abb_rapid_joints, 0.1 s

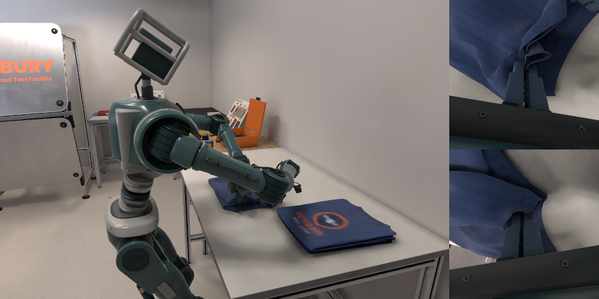R joints 64 25 -81 75 -80 69 51, 470 -29 25, -23 50 -84, -22 -86 -45, 2. L joints 81 -1 -109 94 -107 98 106, 367 3 41, 17 40 -90, 15 -91 -38, 4. Torso joints 422. Base. Camera -84 -996 581, 35 89 -28, 93 -36 -1
T_ROB_R: MoveAbsJ [63.9,25.3,-81.2,74.8,-80.2,69.4,50.7], vmax, fine, tool0;
T_ROB_R: g_MoveTo 2.2;
T_ROB_L: MoveAbsJ [81.0,-0.9,-108.5,94.5,-107.2,97.6,106.0], vmax, fine, tool0;
T_ROB_L: g_MoveTo 3.7;
Set_torso [421.5];
Set_base [0.0,0.0,0.0];

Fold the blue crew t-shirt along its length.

T_ROB_R: g_MoveTo 13.2;
T_ROB_L: MoveAbsJ [81.0,-0.9,-108.6,94.4,-107.1,97.6,106.0], vmax, fine, tool0;
T_ROB_L: g_MoveTo 0.0;
Set_base [0.0,-0.1,0.0];
